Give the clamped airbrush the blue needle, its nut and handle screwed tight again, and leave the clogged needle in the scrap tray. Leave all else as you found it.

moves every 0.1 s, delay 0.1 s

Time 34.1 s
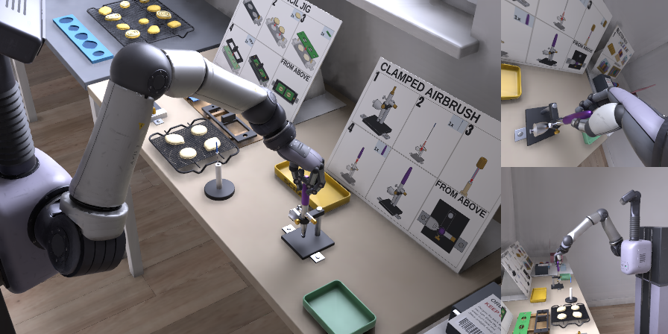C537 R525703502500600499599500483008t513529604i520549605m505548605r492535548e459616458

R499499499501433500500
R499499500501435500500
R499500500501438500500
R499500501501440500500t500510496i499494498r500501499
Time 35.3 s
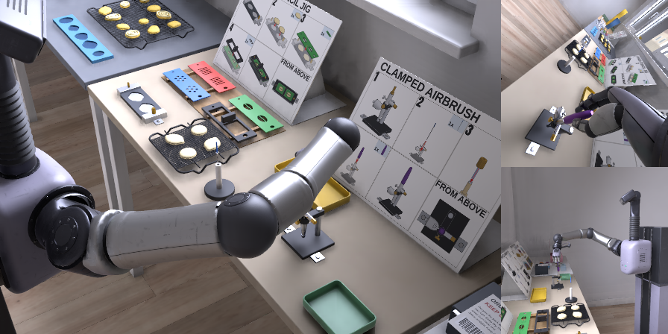C537 R526703501500600499449501586008t512529604i520549605m505550605r492537546e498654426

R498499500501446500500t500499500i500500499m500501500
R498499500500476500500t500498500i500501500m500502500
R498499500500510500500t500497500i500503500m500503500e500502490
R498499499500541500500
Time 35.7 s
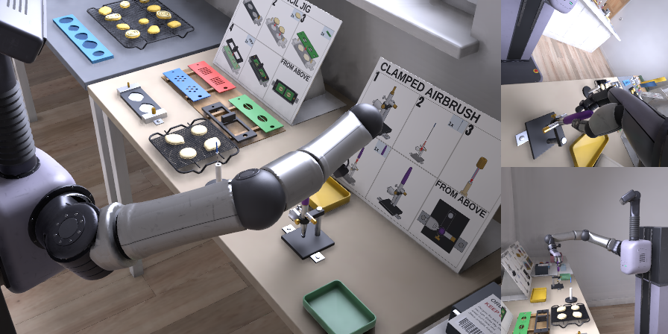C537 R526703502500600500414500550011t512527604i520551605m505551605r492537546e500656435

R499499499500558500500
R498499500500566500500m500502500r500499503
R498499501500569500500
R497498501501568500500r500499503e479480462
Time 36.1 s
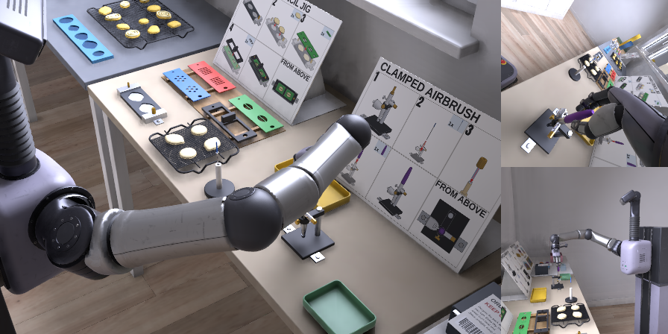C537 R526703501500600498463502593015t512526604i520553605m505554605r492536548e495653418

R497498502502566500500
R497498502502563500500e469446504
R498498502502562500500r500499501
R499498500501562499500t501499500i500501500r500499503e446420558
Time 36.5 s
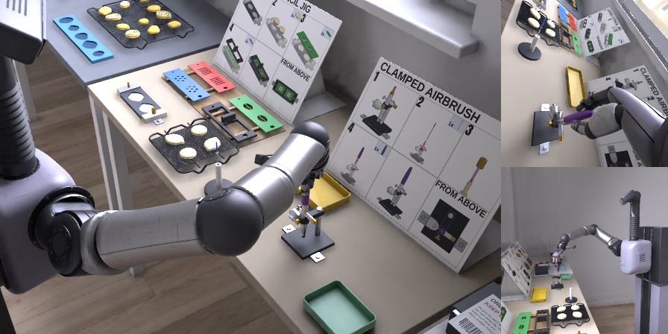C537 R525703502500600499539501592016t512526604i520553605m505554605r492535550e486636417

R500498499501563499500r500499504
R500498499501564499500r500499504
R501498500501566499500
R500499501501568499500
